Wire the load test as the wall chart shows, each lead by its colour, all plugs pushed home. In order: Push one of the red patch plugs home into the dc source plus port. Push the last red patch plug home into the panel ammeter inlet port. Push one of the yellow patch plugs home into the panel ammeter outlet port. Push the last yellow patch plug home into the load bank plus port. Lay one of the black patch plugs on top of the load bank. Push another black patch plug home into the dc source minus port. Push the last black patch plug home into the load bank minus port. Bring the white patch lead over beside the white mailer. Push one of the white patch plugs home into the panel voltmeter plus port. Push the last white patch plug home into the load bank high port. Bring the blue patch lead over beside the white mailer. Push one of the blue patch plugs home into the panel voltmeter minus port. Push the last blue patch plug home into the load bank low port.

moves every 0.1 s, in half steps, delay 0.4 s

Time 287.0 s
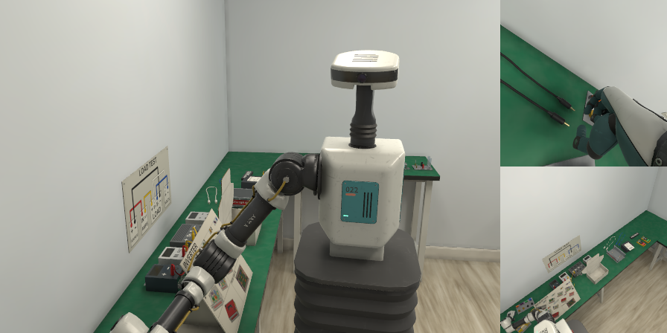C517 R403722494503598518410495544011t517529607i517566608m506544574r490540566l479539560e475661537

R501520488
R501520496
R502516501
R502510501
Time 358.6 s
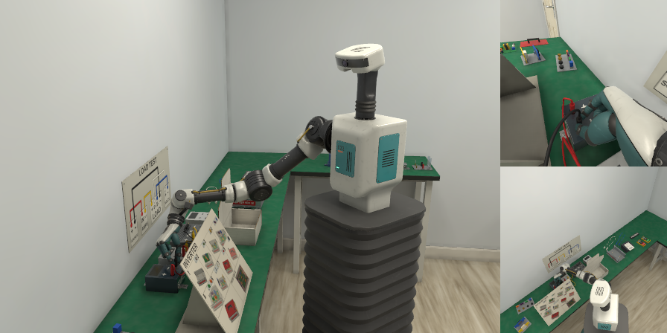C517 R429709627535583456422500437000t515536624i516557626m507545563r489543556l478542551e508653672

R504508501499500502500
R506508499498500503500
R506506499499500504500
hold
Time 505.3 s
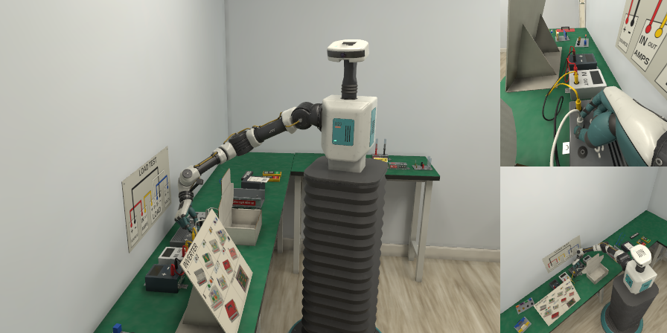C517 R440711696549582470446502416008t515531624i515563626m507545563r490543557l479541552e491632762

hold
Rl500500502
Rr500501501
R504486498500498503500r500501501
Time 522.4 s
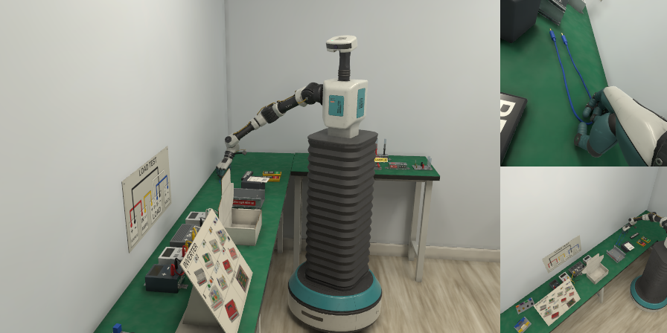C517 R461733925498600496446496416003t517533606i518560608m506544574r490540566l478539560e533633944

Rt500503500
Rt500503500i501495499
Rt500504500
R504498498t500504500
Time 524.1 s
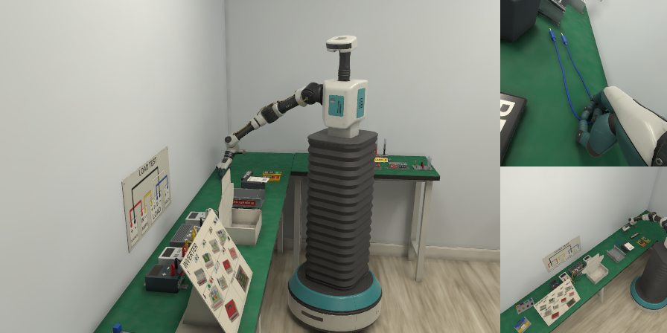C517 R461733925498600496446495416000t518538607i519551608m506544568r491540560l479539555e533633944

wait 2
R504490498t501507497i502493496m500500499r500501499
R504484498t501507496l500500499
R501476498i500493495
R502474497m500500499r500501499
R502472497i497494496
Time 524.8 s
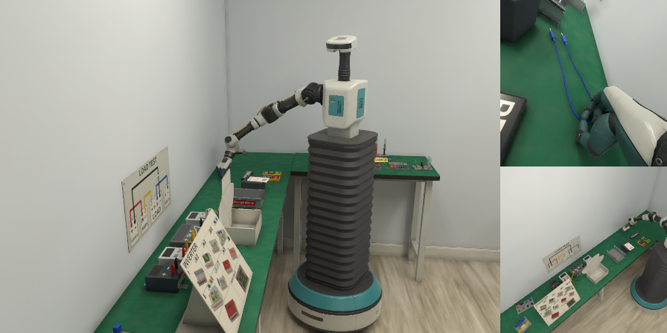C517 R461733925498600496446495416000t518538607i519551608m506545565r490542557l478541552e533633944

R502474497l500501499
R502480497i500493495
hold
hold
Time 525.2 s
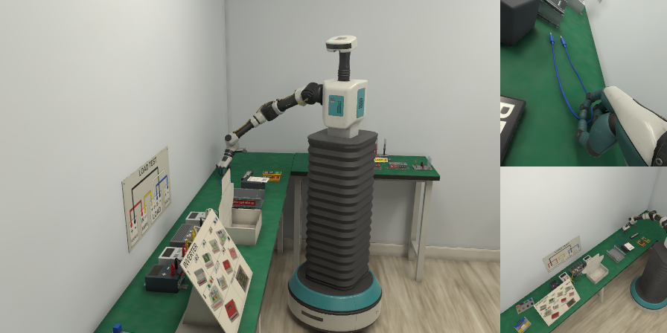C517 R461730925498600496446496416000t519538607i522551608m507545564r490543557l478541552e533628946

hold
R502474494500498497500
R501452486500498493500
R496440466502496484500
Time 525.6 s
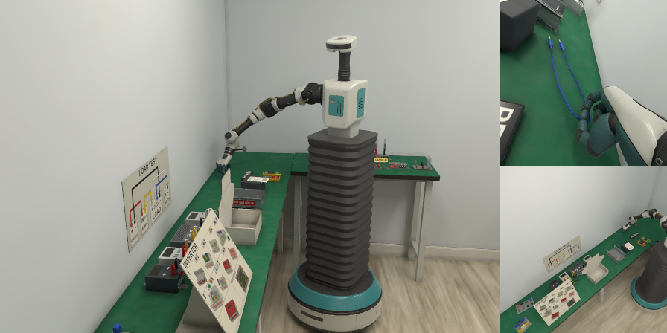C517 R461727925498600496446496416000t519538607i522551608m507545563r490543556l478542551e531624947

R493440450504494475500
R491440440506496472500
R490440437508498473500
R493442437509500479500
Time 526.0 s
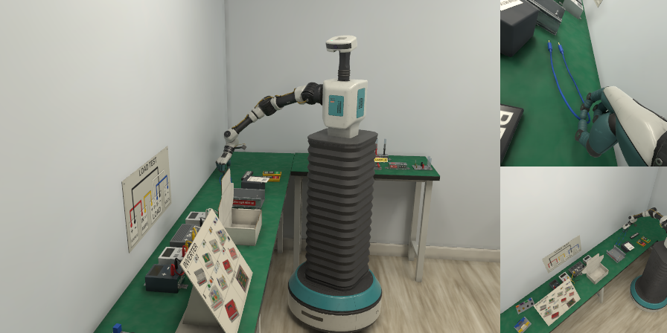C517 R461723924500600496446497416000t519538607i522551608m507545563r490543556l478542551e529619947

R495442438509504482500
R496440439509506485500
R495440441510508487500
R494438442509508489500
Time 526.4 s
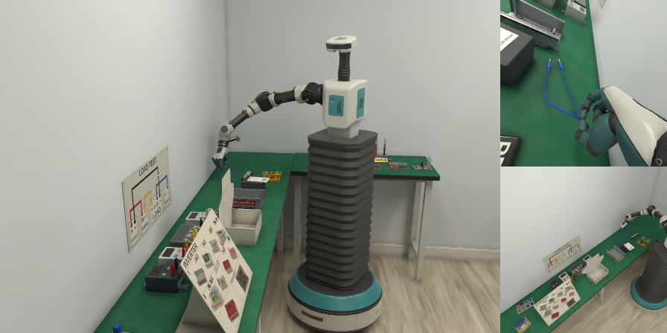C517 R460712913518598500449509414000t519538607i522551608m507545563r490543556l478542551e525614944

R494438442507510490500
R496438446508512493500
R496438446506514495500
R496436446504514498500
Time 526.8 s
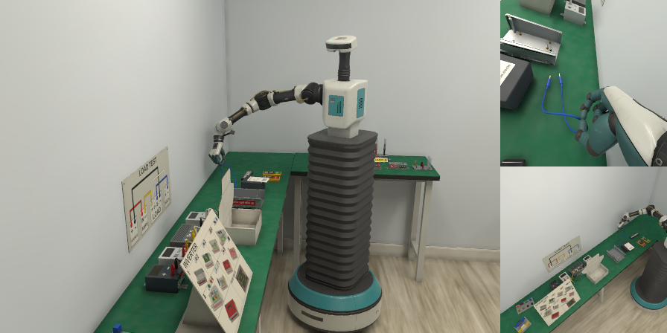C517 R458701901529596506448521417000t519538607i522551608m507545563r490543556l478542551e523612942

R496440446503516500500
R493438447503518500500
R493440447500518500500
R490440447499518502500
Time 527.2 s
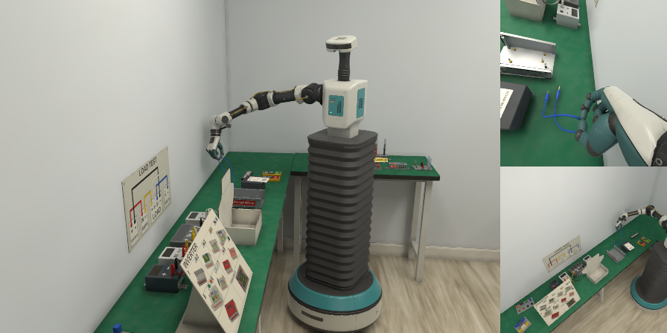C517 R457690891534594509444528422000t519538607i522551608m507545563r490543556l478542551e521612939

R490440447498520503500
R490444444495522504500
R490448441494522505500
R489452436491522505500
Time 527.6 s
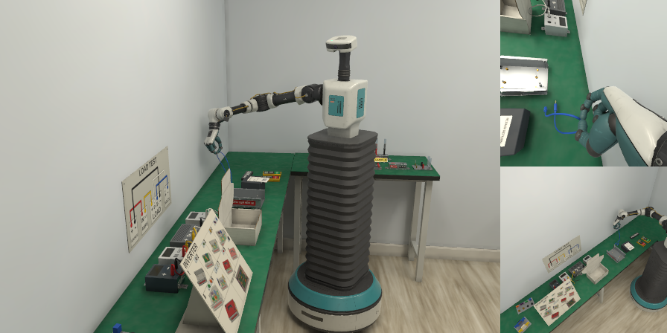C517 R455676879536593506435530430000t519538607i522551608m507545563r490543556l478542551e520616937

R488456433491522505500
R488464433491522505500
R488466430490524507500
R488470430490524507500
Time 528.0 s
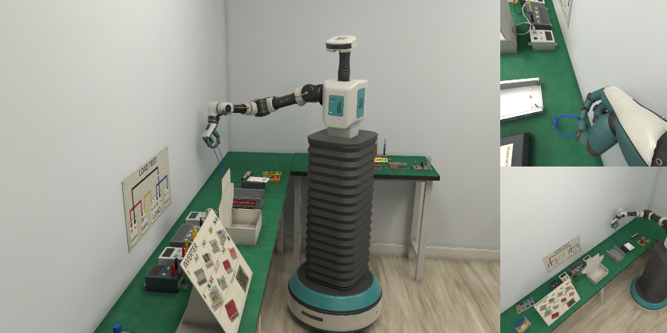C517 R452665867534594498424526440000t519538607i522551608m507545563r490543556l478542551e519623930

R488470427487524507500
R486474429488524506500
R486476429488524506500
R487480432490522507500
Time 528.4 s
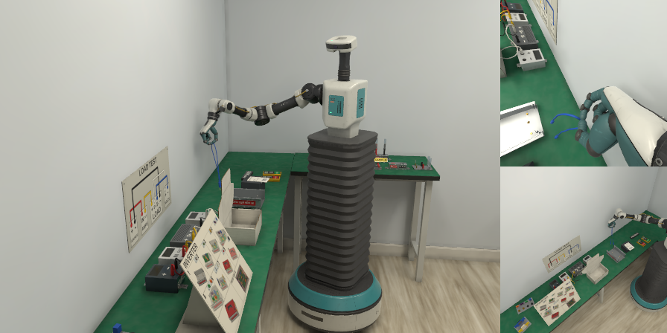C517 R448658853529595486414519452000t519538607i522551608m507545563r490543556l478542551e518632918

R488484433490522507500
R489486436490522507500
R492488438491522505500
R492490441491522505500
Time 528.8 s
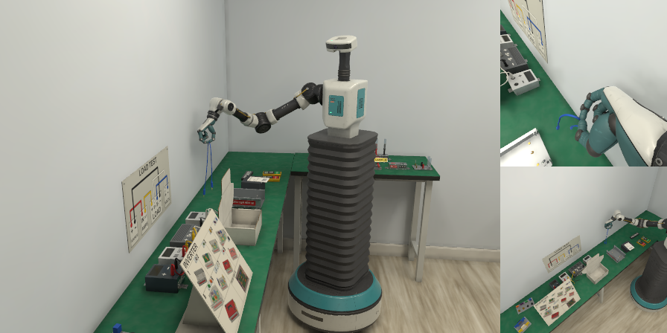C517 R445653838522594474407512466000t519538607i522551608m507545563r490543556l478542551e518639901

R491490443491522505500
R490492444491520505500
R491496445491520505500
R492500448492520507500
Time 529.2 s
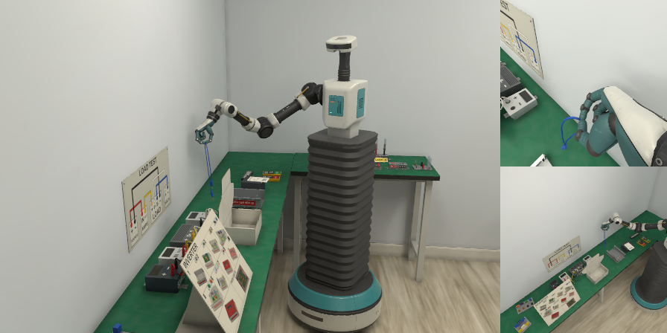C517 R442651824513593464402506480000t519538607i522551608m507545563r490543556l478542551e520642885

R492500451492522507500
R493504454494520505500
R492506458494520505500
R494510462494518505500
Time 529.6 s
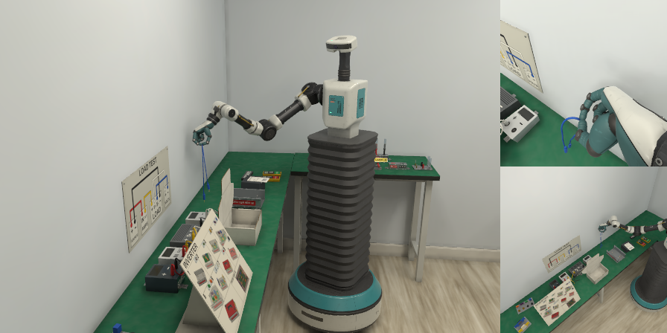C517 R439650812504590457400502495000t519538607i522551608m507545563r490543556l478542551e524642872

R496508469495514504500
R501504483496508502500
hold
hold
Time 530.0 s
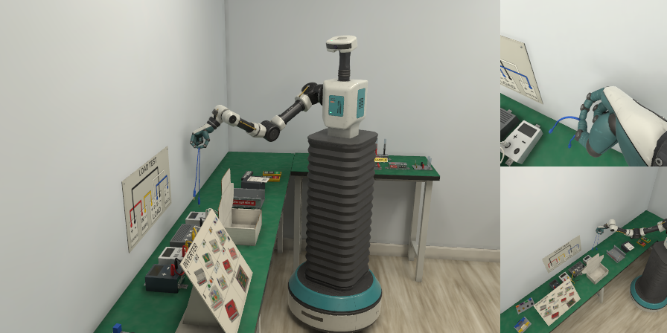C517 R436651803496588453400499507000t519538607i522551608m507545563r490543556l478542551e527641862

hold
R503496500
R503496500
hold
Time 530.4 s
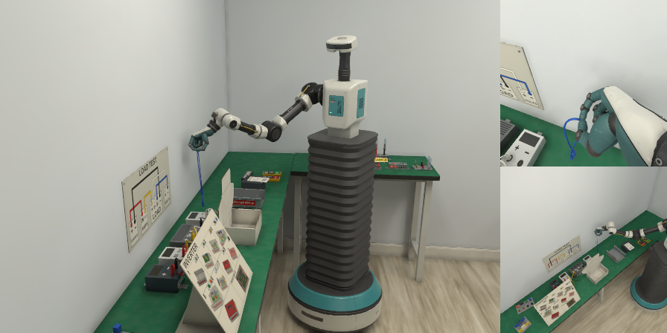C517 R435653798490587451401497516000t519538607i522551608m507545563r490543556l478542551e529641858

hold
hold
R504498505
hold
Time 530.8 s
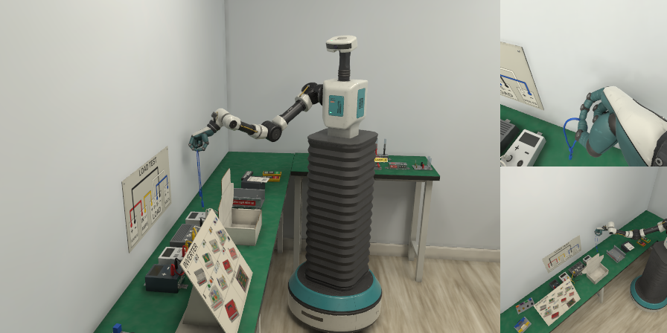C517 R435653798490587451401497516000t519538607i522551608m507545563r490543556l478542551e529641858

hold
hold
hold
R504504498500502500500
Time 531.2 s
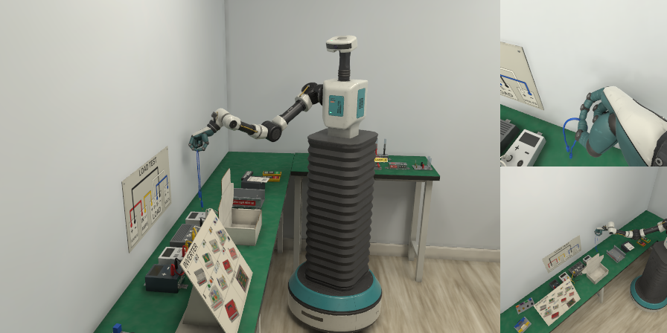C517 R435653798490587451401497516000t519538607i522551608m507545563r490543556l478542551e529641858

R502514494498502499500
R505522491497502498500
R506522489
R507524490497500498500
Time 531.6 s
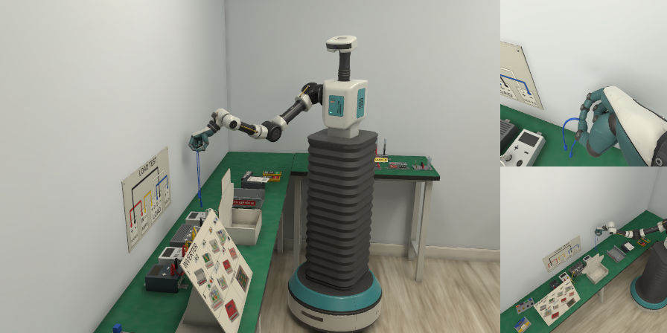C517 R435653798490587451401497516000t519538607i522551608m507545563r490543556l478542551e529641858

R509522492498500496500
R512524491498500496500
R515522491500500497500
R516524492500498497500
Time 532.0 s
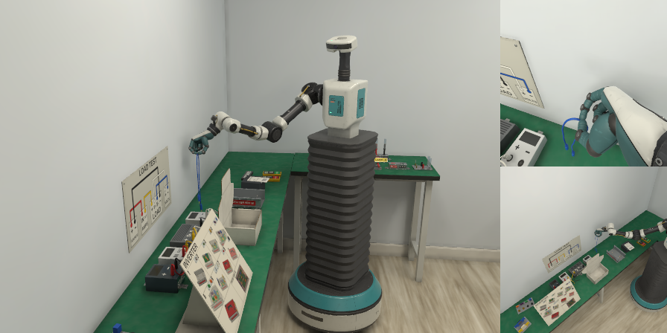C517 R435657797490586450401499517000t519538607i522551608m507545563r490543556l478542551e530642858

R517522491501498496500
R520522490499496494500
R520522490499496494500
R522524491501496496500
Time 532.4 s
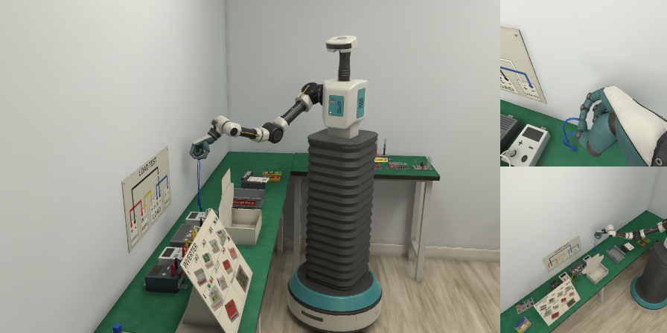C517 R436663795493586449401502517000t519538607i522551608m507545563r490543556l478542551e531643857

R525526491501496496500
R527528491501496496500
R527530491501494496500
R531532489501494496500
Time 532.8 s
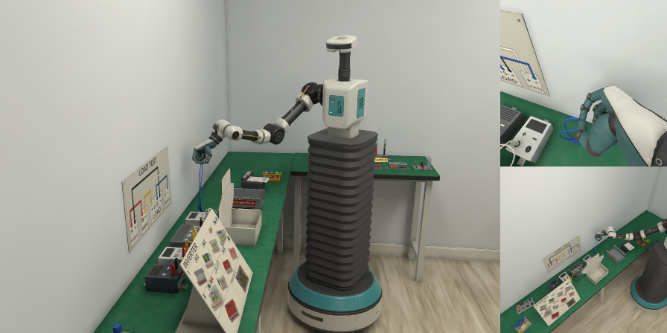C517 R440669793497586449401505515000t519538607i522551608m507545563r490543556l478542551e533645857

R534534488502494494500
R535534487502492494500
R537536488502492494500
R540542488500490493500
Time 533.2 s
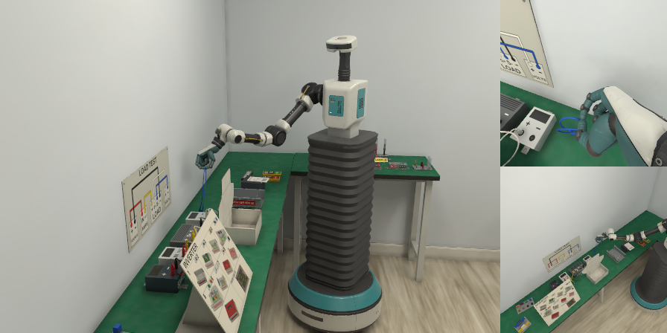C517 R444675791501586449401508512000t519538607i522551608m507545563r490543556l478542551e535647857

R543542487500490493500
R543542490502490494500
R545544491502490494500
R546542490501488496500
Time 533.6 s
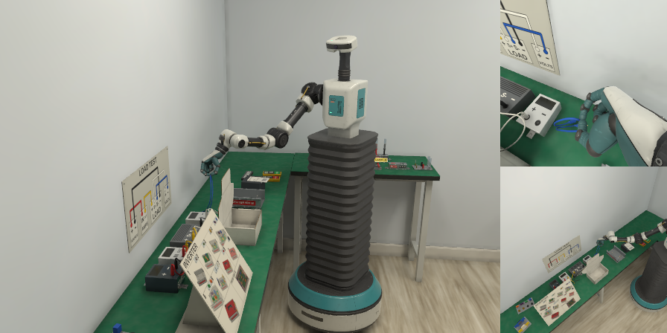C517 R451683788508587451401512507000t519538607i522551608m507545563r490543556l478542551e538650857

R547542491502488494500
R546542493502488494500
R547544491502488494500
R547544491501488496500
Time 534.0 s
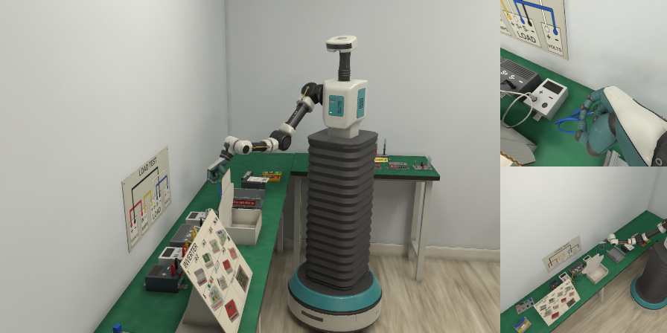C517 R460693786515587453401517500000t519538607i522551608m507545563r490543556l478542551e542654857

R549542492501488496500
R549542492502488497500
R549540489502486497500
R550540488502486497500
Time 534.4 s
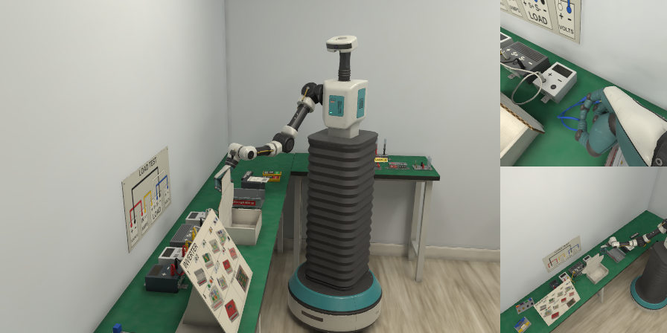C517 R468701784522587455402521493000t519538607i522551608m507545563r490543556l478542551e547658858

R550538488502486497500
R551538486502484497500
R552538485503484500500
R551532479503482502500
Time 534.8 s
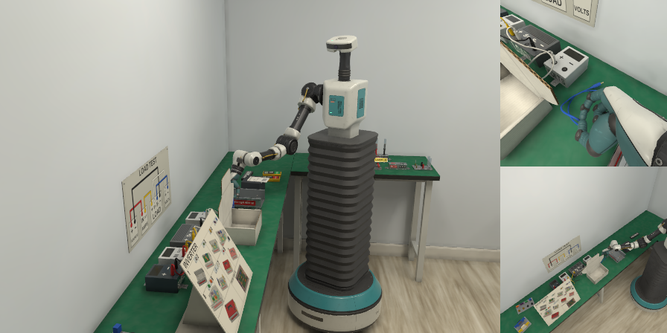C517 R479712782529586459404524483000t519538607i522551608m507545563r490543556l478542551e551661858

R554532476503482502500
R552526472502480504500
R550524471504478505500
R546520473505478506500
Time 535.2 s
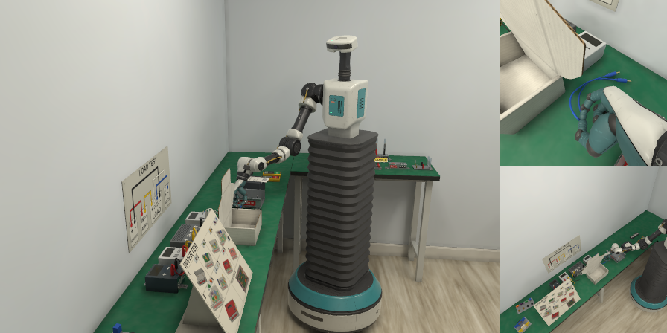C517 R489720779535587464407526473000t519538607i522551608m507545563r490543556l478542551e556662857

R541518476504482505500
R536516480501484506500
R529512485501486506500
R519504492
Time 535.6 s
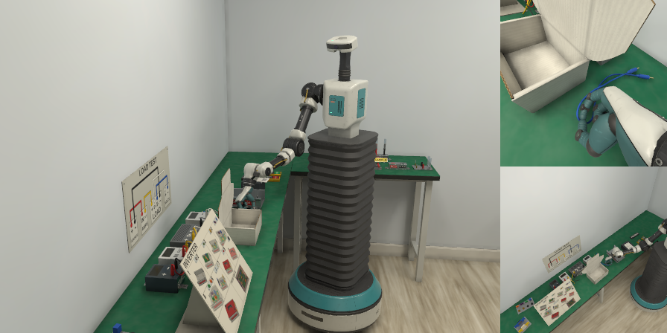C517 R498727775537588470411525463000t519538607i522551608m507545563r490543556l478542551e560662853

R510500497502498501500
R502498501
hold
hold
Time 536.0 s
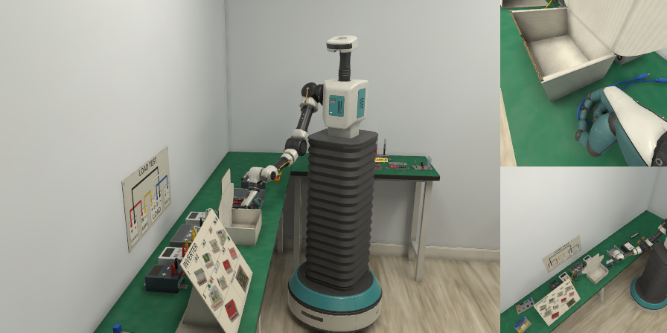C517 R507731770537590477416522451000t519538607i522551608m507545563r490543556l478542551e563661850

hold
hold
R500496500
hold
